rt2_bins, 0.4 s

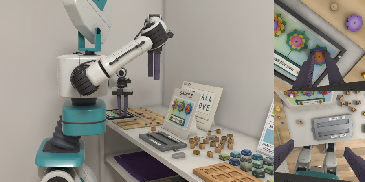R 371 31 304, 0 0 -100, 0 -100 0, 128. L 275 492 21, 2 0 -100, 87 -49 2, 27. Base. Camera 59 -1370 448, 16 98 -15, 99 -16 0

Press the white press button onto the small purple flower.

0 128 128 128 128 128 128 0 128 128 128 128 128 128 172 128 128 128
